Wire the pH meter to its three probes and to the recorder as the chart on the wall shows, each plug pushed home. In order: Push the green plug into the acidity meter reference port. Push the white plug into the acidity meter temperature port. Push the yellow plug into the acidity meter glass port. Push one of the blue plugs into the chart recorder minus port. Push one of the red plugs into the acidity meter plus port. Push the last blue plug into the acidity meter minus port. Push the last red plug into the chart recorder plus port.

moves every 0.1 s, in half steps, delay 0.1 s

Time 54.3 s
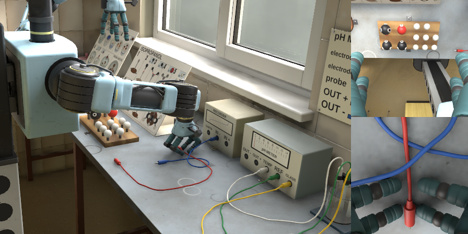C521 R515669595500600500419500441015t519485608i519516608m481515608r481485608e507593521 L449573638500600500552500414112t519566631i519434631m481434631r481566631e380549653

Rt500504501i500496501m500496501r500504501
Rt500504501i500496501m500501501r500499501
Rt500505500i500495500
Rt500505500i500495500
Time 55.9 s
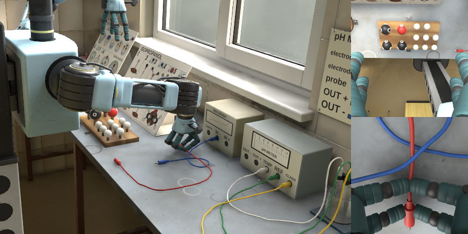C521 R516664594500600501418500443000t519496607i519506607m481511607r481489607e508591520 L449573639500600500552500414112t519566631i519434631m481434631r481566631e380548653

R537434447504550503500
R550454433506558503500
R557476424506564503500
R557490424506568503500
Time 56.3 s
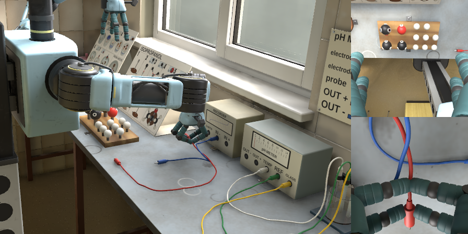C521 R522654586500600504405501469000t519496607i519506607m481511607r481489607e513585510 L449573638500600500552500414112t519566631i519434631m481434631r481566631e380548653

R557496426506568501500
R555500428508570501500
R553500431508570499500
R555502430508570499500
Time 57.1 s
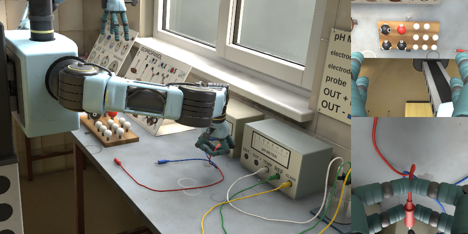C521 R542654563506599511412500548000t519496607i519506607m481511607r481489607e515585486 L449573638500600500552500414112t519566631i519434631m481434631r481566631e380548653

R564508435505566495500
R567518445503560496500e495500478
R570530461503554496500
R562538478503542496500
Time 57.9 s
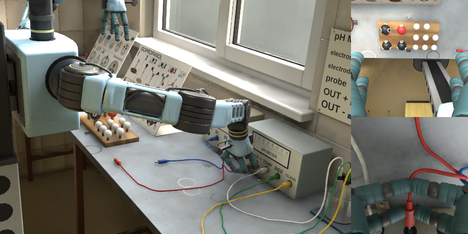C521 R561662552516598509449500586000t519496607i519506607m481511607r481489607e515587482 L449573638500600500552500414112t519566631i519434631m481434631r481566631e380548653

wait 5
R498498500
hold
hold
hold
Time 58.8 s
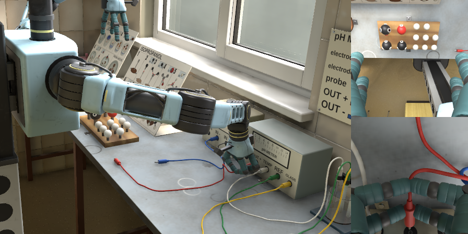C521 R561662552516598509449500586000t519496607i519506607m481511607r481489607e515588483 L449573638500600500552500414112t519566631i519434631m481434631r481566631e380548653

R502496504
R505496507
R509496509
R509500507
R509502505
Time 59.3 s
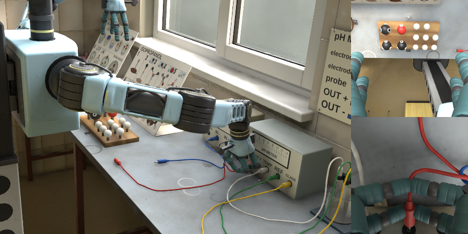C521 R562662554516598509449500586000t519496607i519506607m481511607r481489607e515588485 L449573638500600500552500414112t519566631i519434631m481434631r481566631e380548653

R509502505
R509498505
R509494505
R506492503
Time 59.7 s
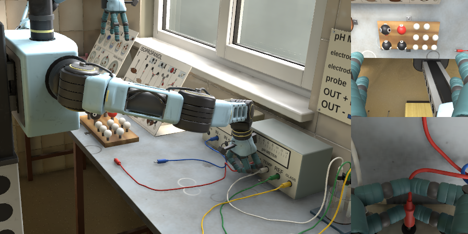C521 R564662555516598509449500586000t519496607i519506607m481511607r481489607e515588487 L449573638500600500552500414112t519566631i519434631m481434631r481566631e380548653

R509490505
R513492508
R518492512
R520496512
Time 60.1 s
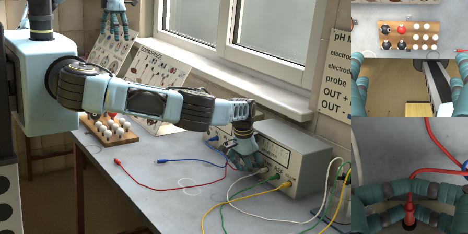C521 R565662555516598509449500586000t519496607i519506607m481511607r481489608e515588488 L449573638500600500552500414112t519566631i519434631m481434631r481566631e380548653

R520494512
R520496512
hold
R506498503
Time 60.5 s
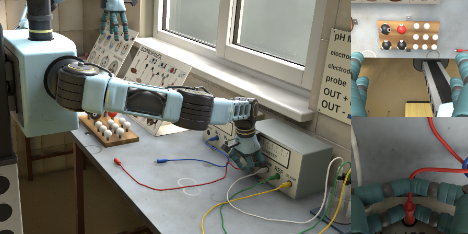C521 R567661556516598509449500586000t519496607i519506607m481511607r481489608e515588491 L448573638500600500552500414112t519566631i519434631m481434631r481566631e380548653

R500498500
R498498498
R494498497
hold
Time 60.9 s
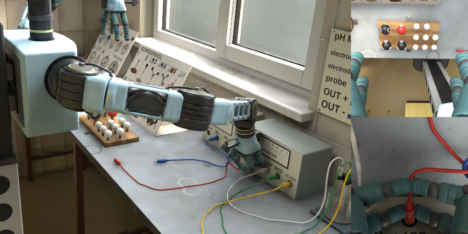C521 R567661556517598510449500586000t519496607i519506607m481511607r481488608e515588490 L449573638500600500552500414112t519566631i519434631m481434631r481566631e380548653

hold
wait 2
Rt500511489i500482482m500482483r500519482
Rt500501496i500493492m500491492r500510491
Rt500488501i500509500m500504500r500496499
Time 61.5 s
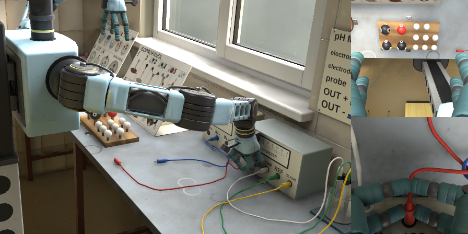C521 R567661556516598509449500586000t519496607i519506607m481511607r481488608e515588489 L449573638500600500552500414112t519566631i519434631m481434631r481566631e380548653

Rt500485502i500515502m500509502r500491501
Rt500484503i500517503m500510502r500491501
Rt500491501i500513502r500492501
Rt500497501i500505501m500504501r500497501
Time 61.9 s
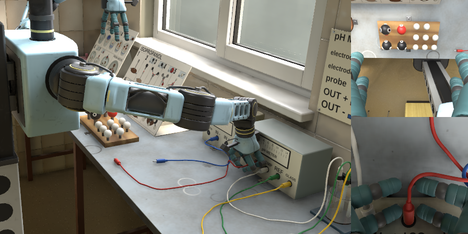C521 R566661556516598509449500586019t519482609i519517608m481518609r481482608e515588489 L449573638500600500552500414112t519566631i519434631m481434631r481566631e380548653

Ri500500501m500501500
R496490497t500501500i500498500r500501500
R487476492
R474458489500492500500
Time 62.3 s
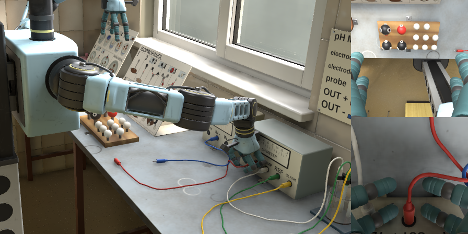C521 R566661556516598509449500586026t519479609i519521609m481521609r481479609e515588489 L449573638500600500552500414112t519566631i519434631m481434631r481566631e380548653

R460446487500480500500
R446446489498460502500
R435454494499440504500
R430466501497422504500
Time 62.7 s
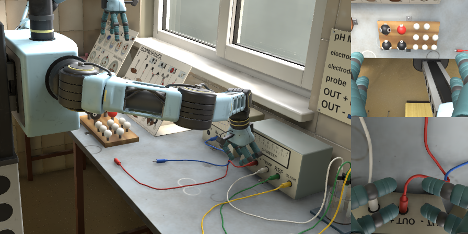C521 R559652554515598511437501578025t519479609i519521609m481521609r481479609e515584482 L449573638500600500552500414112t519566631i519434631m481434631r481566631e380548653

R428478505495414505500
R433488509495408505500
R435494510495406505500e500496498
R439498514494406503500e501496506
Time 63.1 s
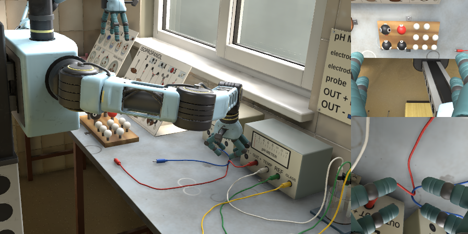C521 R548649555507599514408501539025t519479609i519521609m481521609r481479609e514583478 L449573638500600500552500414112t519566631i519434631m481434631r481566631e380548653

R442498516494406503500e504492518
R444500517494404501500e505496524
R446500519494404501500
R447498523494404499500
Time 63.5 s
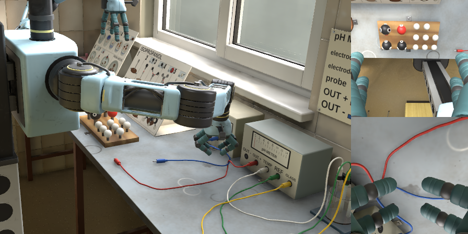C521 R538649558499599511401501485025t519479609i519521609m481521609r481479609e515582479 L449573638500600500552500414112t519566631i519434631m481434631r481566631e380548653

R447500523494404499500
R445500525496404497500
R443500526496404497500
R439500528498404496500
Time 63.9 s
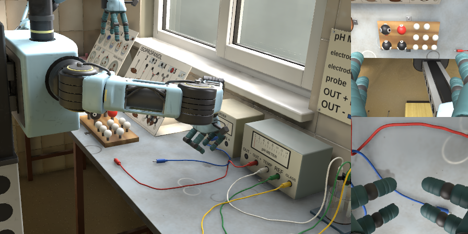C521 R529649562495600506424500435025t519479609i519521609m481521609r481479609e515582484 L449573638500600500552500414112t519566631i519434631m481434631r481566631e380548653

R437500530498406496500
R434502533498406496500
R432504533497408494500
R428510534499408494500
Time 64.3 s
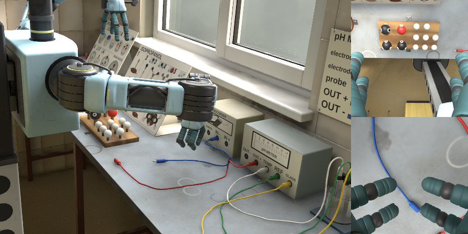C521 R519650567496600501470500405025t519479609i519521609m481521609r481479609e516582490 L449573638500600500552500414112t519566631i519434631m481434631r481566631e380548653

R425520532501412494500
R429532529501420496500e496510545
R443546524501434496500e495514541
R460552517502452498500
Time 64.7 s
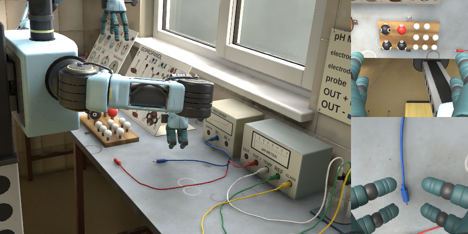C521 R507653572499600500519500402025t519479609i519521609m481521609r481479609e515583497 L449573638500600500552500414112t519566631i519434631m481434631r481566631e380548653

R477552507
R490538501
R496522499
hold
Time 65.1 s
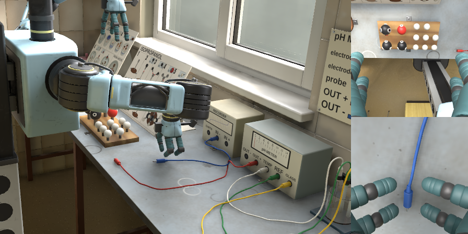C521 R503661574500600500534500406025t519479609i519521609m481521609r481479609e515586501 L449573638500600500552500414112t519566631i519434631m481434631r481566631e380548653

R500502498500500500500
hold
hold
R500508498500504500500
R498518498500508500500
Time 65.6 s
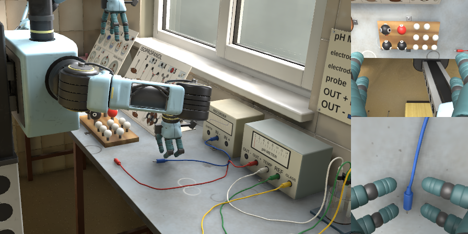C521 R503662574500600500535500406025t519479609i519521609m481521609r481479609e515587501 L449573638500600500552500414112t519566631i519434631m481434631r481566631e380548653

R498528498500512500500
R498534498500512498500
R499532496502510498500
R500526498
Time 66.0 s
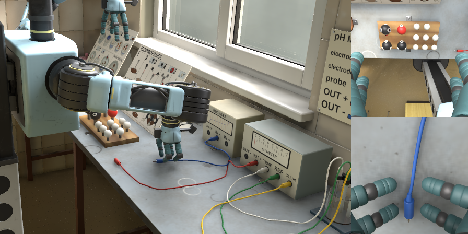C521 R503667574500600499529499404025t519479609i519521609m481521609r481479609e514589502 L449573638500600500552500414112t519566631i519434631m481434631r481566631e380548653

hold
hold
hold
hold
Rt500505500i500495500m500495500r500505500
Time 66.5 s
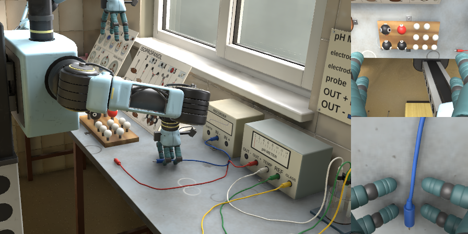C521 R503669574501600500527500404025t519479609i519520609m481521609r481479609e514590502 L448573638500600500552500414112t519566631i519434631m481434631r481566631e380548653

hold
hold
R498504496t500504501i500496501m500496501r500504501
Rt500504501i500496501m500496501r500504501
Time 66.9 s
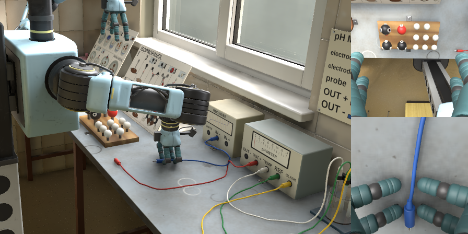C521 R503669574501600500527500404015t519484608i519516608m481516608r481484608e514590502 L449573638500600500552500414112t519566631i519434631m481434631r481566631e380548653

Rt500504501i500496501m500496501r500504501
Rt500505500i500495500m500496500r500504500
R500504498t500505500i500495500m500501500r500499500
Rt500505500i500495500
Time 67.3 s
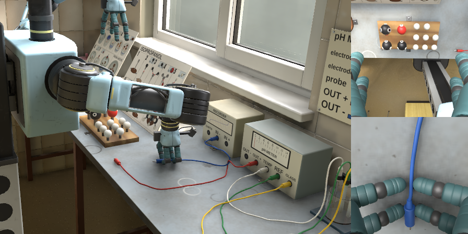C521 R503669574501600500527500404005t519490609i519511609m481513609r481487609e514590502 L448573638500600500552500414112t519566631i519434631m481434631r481566631e380548653

Rt500505500i500495500
Rt500505500i500495500
Rt500503498i500495497m500495498r500505498
Rt500509492i500486488m500485490r500515490
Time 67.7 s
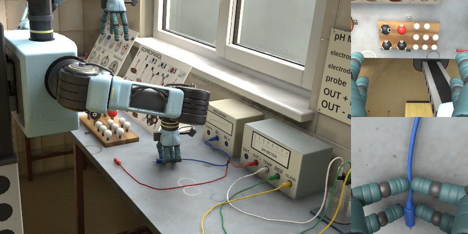C521 R503669574501600501527500404000t519493610i519509610m481514609r481486609e514590502 L448573638500600500552500414112t519566631i519434631m481434631r481566631e380548653

R499506496498500502500t500514486i500479478m500478481r500522481
R499500496t500515485i500478477m500478479r500521479
R499484496
R499464496500502500500t500512489i500481481
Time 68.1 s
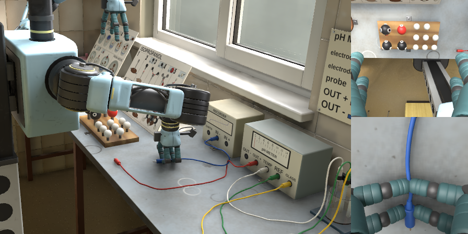C521 R503669574500600500527500404000t519496606i519505606m481511607r481489607e514591502 L449573638500600500552500414112t519566631i519434631m481434631r481566631e380548653

R507444493500520502500
R517434488500540502500
R530436480501560504500
R541446474501572504500
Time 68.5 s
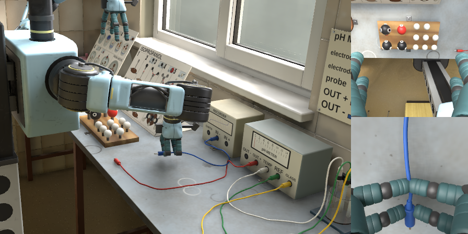C521 R505661573499600500514500401000t519495606i519505606m481511607r481489607e515587500 L449573638500600500552500414112t519566631i519434631m481434631r481566631e380548653

R550460469499580506500
R554474467501582506500
R556486466501584506500
R554494467503586506500e499496464
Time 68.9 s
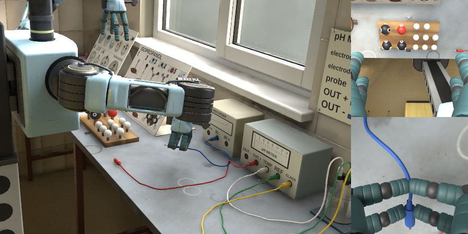C521 R513654568496600502469500405000t519495606i519505606m481511607r481489607e515585493 L449573638500600500552500414112t519566631i519434631m481434631r481566631e380548653

R550498469503586506500
R546500470502586504500
R545500472502586504500
R545500472504588501500
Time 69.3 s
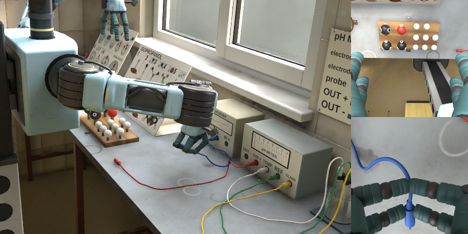C521 R522654564495600505427500432000t519495606i519505606m481511607r481489607e515584486 L449573638500600500552500414112t519566631i519434631m481434631r481566631e380547653

R543500476506588501500
R543500476506588501500
R542500478506588501500
R542500480506586501500
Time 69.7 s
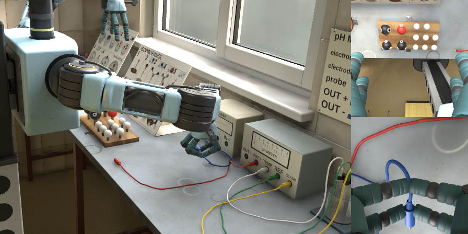C521 R529654560497599511403500476000t519495606i519505606m481511607r481489607e515585481 L449573638500600500552500414112t519566631i519434631m481434631r481566631e380547653

R544502484506586499500
R545504488506586499500e499498490
R547506492506586497500e502496502
R550510498506586497500
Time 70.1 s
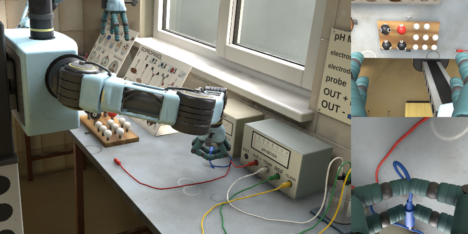C521 R537655558504599514403500526000t519495606i519505606m481511607r481489607e514585478 L449573638500600500552500414112t519566631i519434631m481434631r481566631e380547653

R553514503505584495500
R556520511505582495500
R553526517503576496500
R549530524503566496500
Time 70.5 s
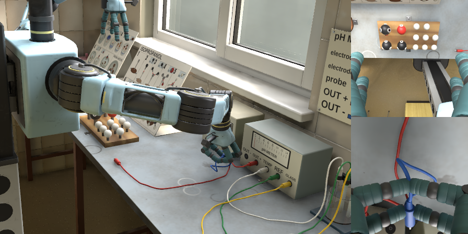C521 R547657558512598513427500568000t519495606i519505606m481511607r481489607e515586480 L449573638500600500552500414112t519566631i519434631m481434631r481566631e380548653

R542528525502548498500
R533524520502528498500
R520514514
hold
